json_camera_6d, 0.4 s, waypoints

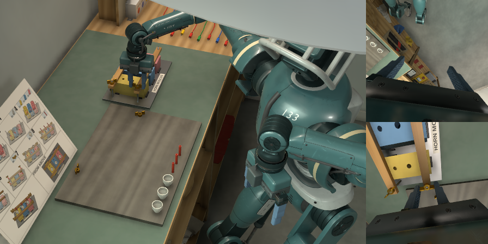R -161 -134 2018, -4 75 66, 98 15 -11, 35. L 182 179 1302, -4 75 66, 42 61 -67, 110. Base. Camera 1336, 4 -75 -66
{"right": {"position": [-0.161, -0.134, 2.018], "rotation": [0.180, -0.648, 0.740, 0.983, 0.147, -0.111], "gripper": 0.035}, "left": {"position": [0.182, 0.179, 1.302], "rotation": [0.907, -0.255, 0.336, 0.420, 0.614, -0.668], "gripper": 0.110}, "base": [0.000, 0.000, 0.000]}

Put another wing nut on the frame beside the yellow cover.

{"right": {"position": [-0.161, -0.133, 2.018], "rotation": [0.465, -0.575, 0.673, 0.885, 0.333, -0.326], "gripper": 0.050}, "left": {"position": [0.181, 0.179, 1.302], "rotation": [0.907, -0.255, 0.336, 0.420, 0.613, -0.669], "gripper": 0.110}, "base": [0.000, 0.000, 0.000]}
